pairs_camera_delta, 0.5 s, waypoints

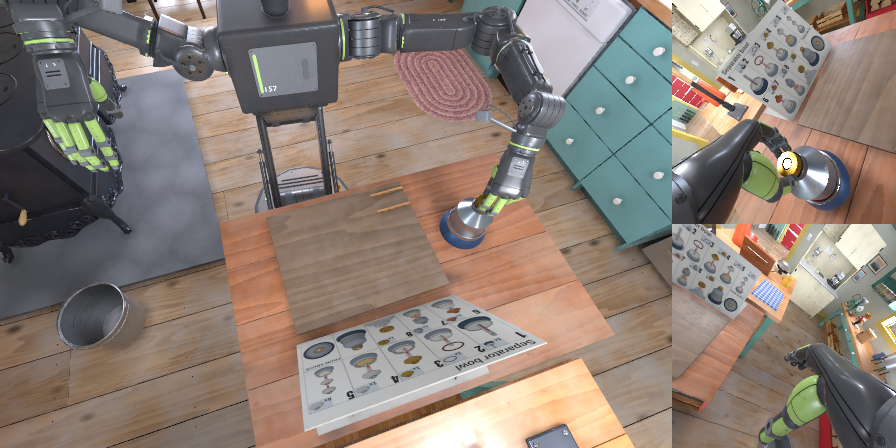R -394 -154 565, -1 44 90, 19 88 -43, 96, tips 15 -12 123, 21 106 124, 4 106 125, -13 107 122, -28 104 102. L 366 -58 776, -1 44 90, 29 -86 43, 30, tips 15 -24 124, 24 -70 125, 5 -69 125, -10 -42 56, -22 -42 51. Base. Camera 827, 1 -44 -90

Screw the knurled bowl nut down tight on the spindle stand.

R: position x=+0 y=+1 z=+0 rotation rx=+0.0 ry=+0.1 rz=+0.0 | L: position x=-1 y=+2 z=-1 rotation rx=-1.0 ry=+18.3 rz=+36.8 grip=-15 thumb thumb_x=+3 thumb_y=-18 thumb_z=-5 index index_x=-1 index_y=+11 index_z=-3 middle middle_x=+0 middle_y=+7 middle_z=-2 ring ring_x=+0 ring_y=-1 ring_z=-1 little little_x=+0 little_y=+0 little_z=+0 | base forward=+0 left=+0 turn_left=+0.0
